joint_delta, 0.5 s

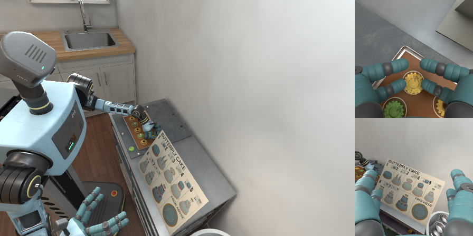R joints -8 7 58 144 -72 95 -141, 329 -267 399, 64 77 -7, 76 -60 26, 112, tips 19 -66 131, 19 66 131, -19 66 131, -19 -66 131. L joints -21 30 5 114 -135 53 -114, 448 283 45, 59 -30 -75, -45 -89 0, 13, tips 19 15 108, 19 -14 107, -19 -19 110, -19 19 110. Torso joints 765. Base. Camera 455 -445 988, 10 70 -71, 99 -1 14

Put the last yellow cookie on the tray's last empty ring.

L507515482457548466435499t500500500i500500500m500504498r500496498 B500500500
